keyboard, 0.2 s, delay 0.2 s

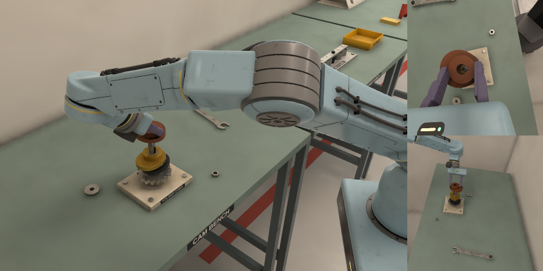R -101 461 672, 47 71 52, 74 0 -67, 45. Camera 639, 0 58 82, 100 0 0

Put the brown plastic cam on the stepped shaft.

> a1 f17 w1 x9
